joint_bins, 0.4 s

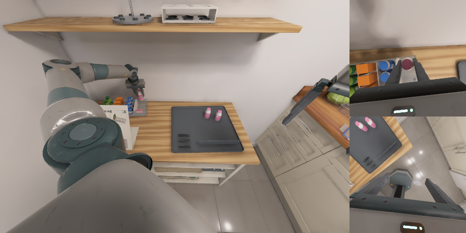R joints 120 28 -97 108 -63 89 -102, 515 -86 456, 0 0 -100, 0 -100 0, 128. L joints 79 90 -101 80 -101 54 46, 468 824 134, 22 25 -94, 76 -65 0, 40. Torso joints 817. Base. Head 45 47. Camera 111 60 721, 48 48 -73, 71 -71 0

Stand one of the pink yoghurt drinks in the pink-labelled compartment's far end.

128 128 128 128 128 128 128 255 127 128 128 127 129 128 127 59 128 128 128 128 128 128
